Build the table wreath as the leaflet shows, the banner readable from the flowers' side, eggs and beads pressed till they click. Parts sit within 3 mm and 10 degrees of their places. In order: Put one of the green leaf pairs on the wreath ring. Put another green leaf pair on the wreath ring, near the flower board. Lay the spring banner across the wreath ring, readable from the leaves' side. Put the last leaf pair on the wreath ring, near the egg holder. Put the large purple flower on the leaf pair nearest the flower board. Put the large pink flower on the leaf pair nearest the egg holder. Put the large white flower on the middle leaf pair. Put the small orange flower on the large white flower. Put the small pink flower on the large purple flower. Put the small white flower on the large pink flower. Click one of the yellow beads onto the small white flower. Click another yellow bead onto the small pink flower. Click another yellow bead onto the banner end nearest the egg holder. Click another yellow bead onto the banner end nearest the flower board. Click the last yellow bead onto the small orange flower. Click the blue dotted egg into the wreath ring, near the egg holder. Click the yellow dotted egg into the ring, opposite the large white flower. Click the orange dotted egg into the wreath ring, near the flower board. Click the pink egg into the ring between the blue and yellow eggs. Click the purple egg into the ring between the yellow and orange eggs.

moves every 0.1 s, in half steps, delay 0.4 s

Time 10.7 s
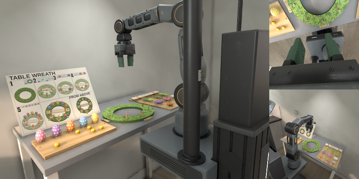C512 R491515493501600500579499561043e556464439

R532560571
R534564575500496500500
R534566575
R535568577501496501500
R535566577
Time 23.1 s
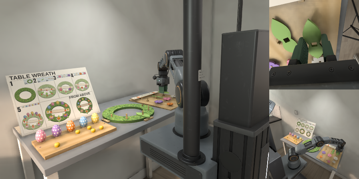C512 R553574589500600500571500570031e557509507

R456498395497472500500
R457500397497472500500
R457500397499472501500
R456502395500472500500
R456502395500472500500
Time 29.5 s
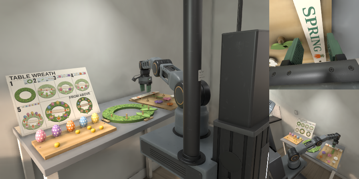C512 R520572591501600499431501572053e541521510

R497528500
R500516500
R501506499
hold
R500498500500500500479
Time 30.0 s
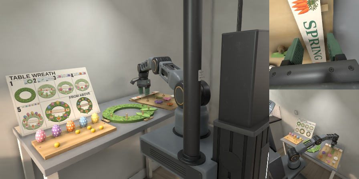C512 R517578589501600500431501572053e539518508

hold
hold
hold
hold
hold
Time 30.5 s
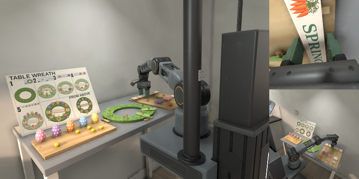C512 R517580588501600499431501572053e539518508

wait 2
R500480500
R497460494
R488460466
R477476434
R469484413
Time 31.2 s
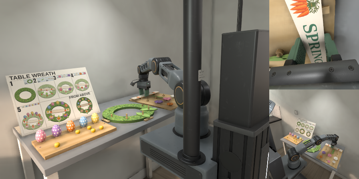C512 R517580588501600499431501572043e539518508

R464492401
R463498396
R463502394
R463504394
R463504396
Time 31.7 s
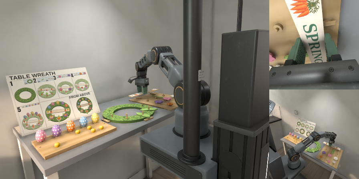C512 R512572576501600500431500572043e538501499

R461506395
R461506395
R461506395
R463506396
R463508396
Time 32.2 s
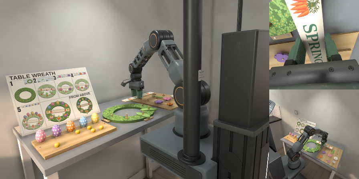C512 R501573545501600500431500572043e536481479

R463508396
R466506408499500499500
R474504426
R483502454
hold
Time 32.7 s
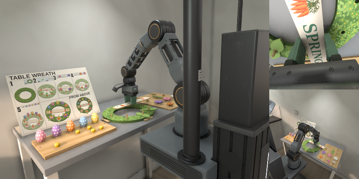C512 R492575519501600500431500572043e535475467

R499500499
hold
hold
R500500503
R500504506
